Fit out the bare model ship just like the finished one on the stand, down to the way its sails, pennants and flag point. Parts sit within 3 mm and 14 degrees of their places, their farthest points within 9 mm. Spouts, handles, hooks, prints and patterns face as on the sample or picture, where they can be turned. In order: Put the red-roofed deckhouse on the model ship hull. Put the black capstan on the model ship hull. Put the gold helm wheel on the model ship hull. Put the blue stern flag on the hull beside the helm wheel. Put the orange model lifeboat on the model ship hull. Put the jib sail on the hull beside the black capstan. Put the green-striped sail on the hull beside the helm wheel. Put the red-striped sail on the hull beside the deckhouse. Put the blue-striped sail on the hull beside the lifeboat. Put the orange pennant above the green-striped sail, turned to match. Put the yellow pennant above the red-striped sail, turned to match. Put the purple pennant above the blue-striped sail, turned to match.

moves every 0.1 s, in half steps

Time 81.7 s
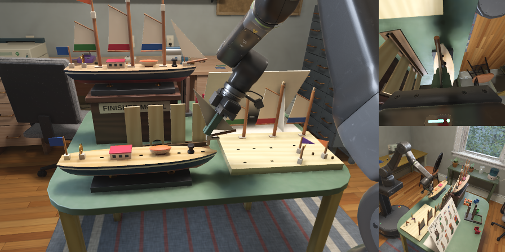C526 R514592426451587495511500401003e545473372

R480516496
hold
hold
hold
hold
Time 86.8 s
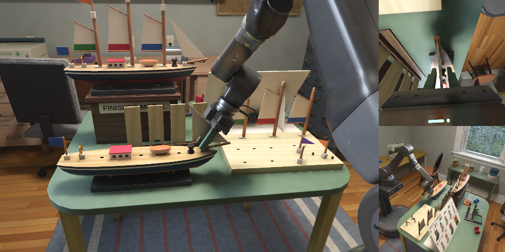C526 R511602424450586494511500401026e543478377

hold
R501500504
R499486504
R501466503
R513446504499500496500
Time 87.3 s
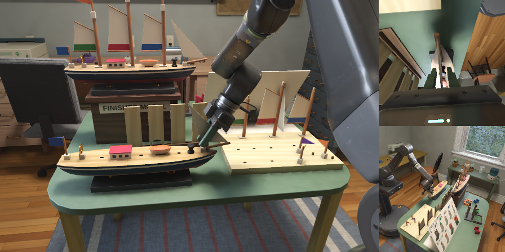C526 R511598424450586494511500401026e543476375

R529436509500500492500
R552436520501502484500
R573444535503502478500
R579454556502500473500
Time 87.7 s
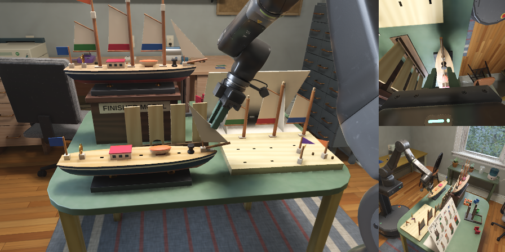C526 R522584428459591496510500401026e547469368

R574466573503500471508
R565478589503502470500
R558484597504502468500
R555486601501502469500
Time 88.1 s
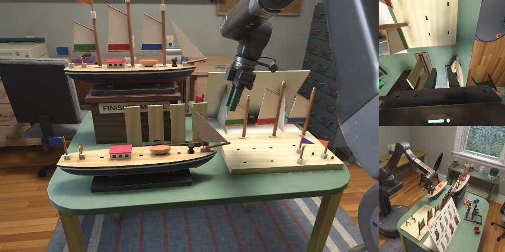C526 R536578445480598498509500400027e548473373

R555488601503502471500
R557490599503500476500
R561490594502500480500
R558496589502500488500
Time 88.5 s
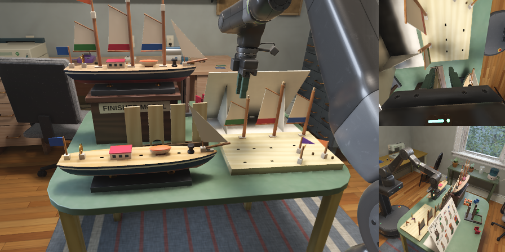C526 R549574465498600499509500400034e549485384

R551502579
R537512557
R522520536
R509516519
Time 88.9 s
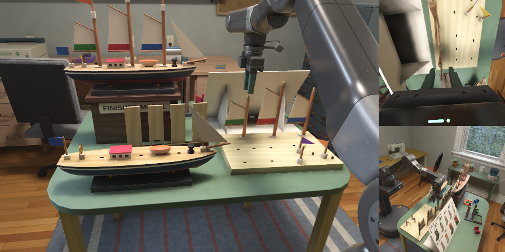C526 R557576477500600500509500400034e552495393

hold
hold
hold
hold
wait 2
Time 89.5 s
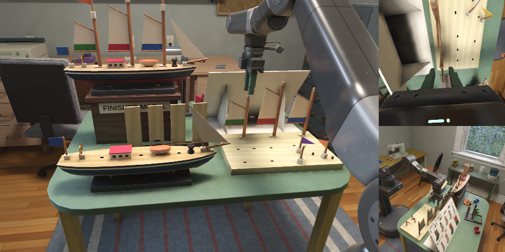C526 R557576477500600500509500400034e552496393

R498502508
hold
hold
hold
R500518506
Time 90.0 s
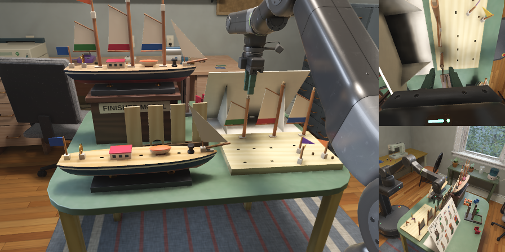C526 R557576478500600500509500400034e552496393

R500536506
R501554504
R500560506
R500564506
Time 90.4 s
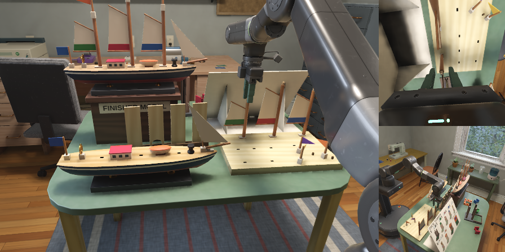C526 R557586478500600500509500400034e552500395

R501564504
R501558504
R500548506
R498536506
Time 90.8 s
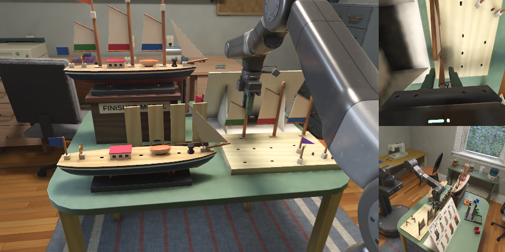C526 R558598478500600500509500400034e552505398

R498522506
R499512504
hold
hold
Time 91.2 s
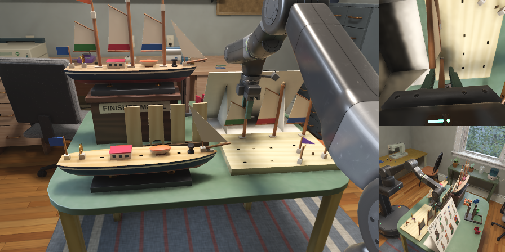C526 R558600478500600500509500400034e552506398

R500502506500500500466
hold
R498504506
hold
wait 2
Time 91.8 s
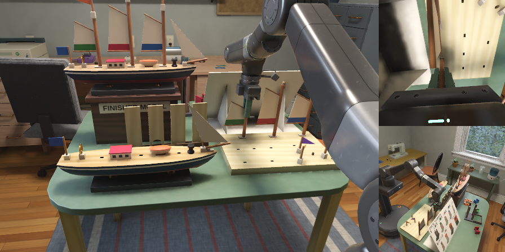C526 R558600478500600500509500400011e552506398

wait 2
R501492504
R501482504
R498476506
R498470506
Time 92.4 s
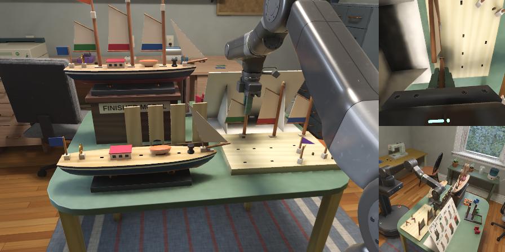C526 R558597478500600500509500400011e552504397

R496450505
R492430500
R474418488
R455416476
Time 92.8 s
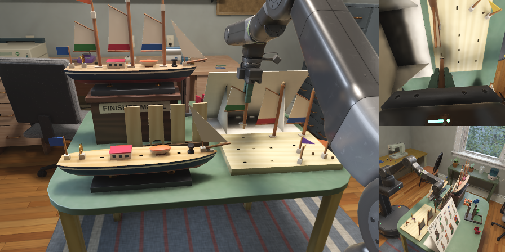C526 R555583476500600501509501400011e551497393

R434426463
R422442455
R413456450
R410466447498498499500
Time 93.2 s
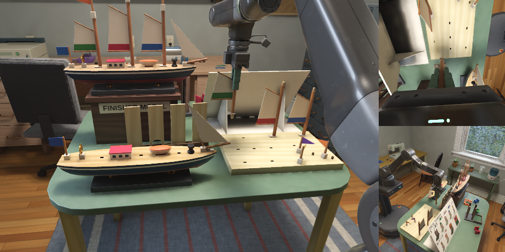C526 R540569466500600501509501400011e544484383

R406474446
R405480448
R402484451
R402486453
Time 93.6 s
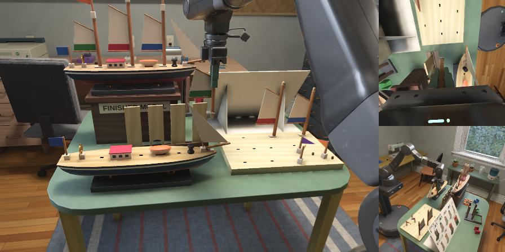C526 R520563454500600500510500400011e536477373

R399490454
R398492456499498502500
R395496459
R395498461
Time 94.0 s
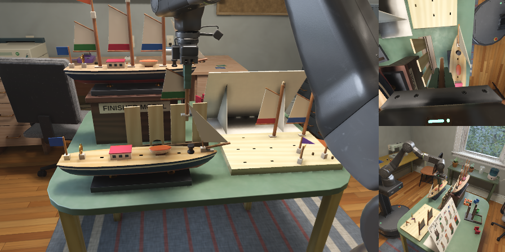C526 R498561443500600500510500401011e526475366

R395500461
R395502461500498500500
R395504459
R395504459
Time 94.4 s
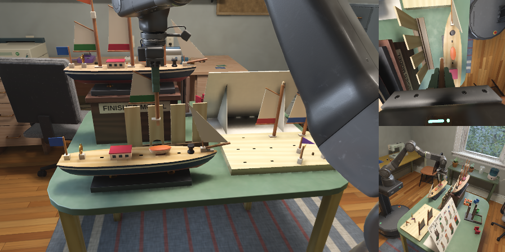C526 R475561434500600500511500401011e516477361

R397506460
R397510460
R397520460
R401528461
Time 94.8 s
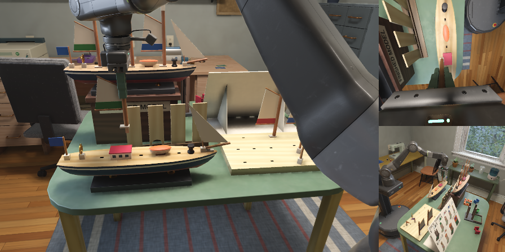C526 R453563424500600500511500401011e505482357

R413542465
R429552472
R457552485
R479544494
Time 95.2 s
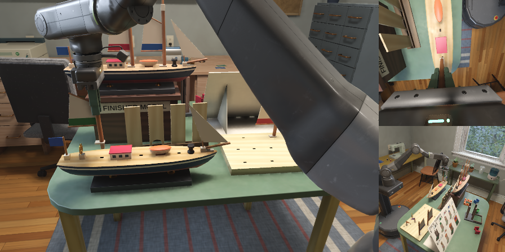C526 R438573417500600500511500401011e496489355

R494526500
R499510504
hold
hold
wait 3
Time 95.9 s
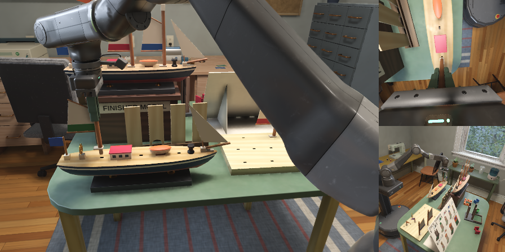C526 R437576417500600500511500401011e495490356

R501500503
hold
hold
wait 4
R499510504
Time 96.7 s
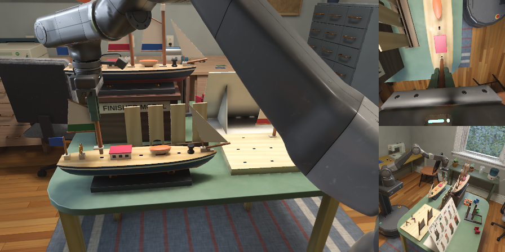C526 R437576416500600500511500401011e495490356

R499518504
R499518504
R499512504
R501512504
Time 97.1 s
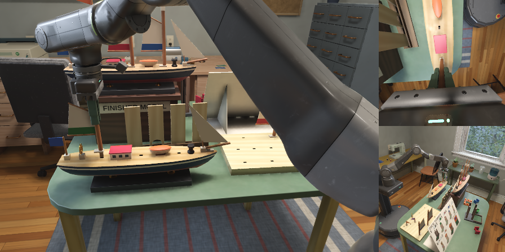C526 R437579416500600500511500401011e494491356

R501514503
R499516504
R499520504
R501528504
